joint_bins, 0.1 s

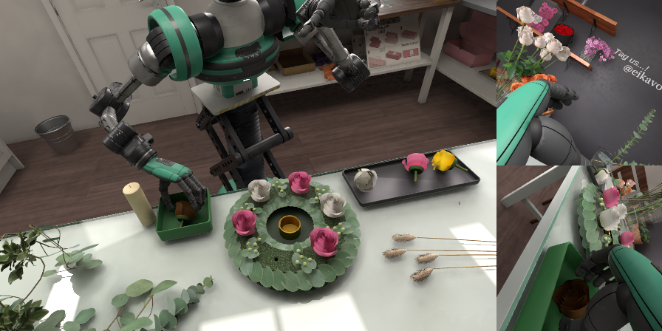R joints -39 40 47 132 83 -62 -69, 357 -386 889, 41 -18 -89, 52 85 7, 59, tips 15 10 124, 21 84 125, 4 84 125, -13 83 122, -28 86 110. L joints 51 17 -38 134 -4 -67 106, 487 -40 1255, 54 -84 -9, -80 -47 -37, 96, tips 15 12 123, 21 -106 124, 4 -106 125, -13 -107 122, -28 -104 102. Torso joints 242. Camera 892 -459 1428, -68 34 -66, 54 83 -13

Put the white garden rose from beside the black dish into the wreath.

127 131 137 132 133 123 134 157 128 128 128 128 128 128 128 128 128 128 128 128 128 128 128 128 128 128 128 128 128 128 255 128 128 128 128 128 128 128 128 128 128 128 128 128 128 128 128
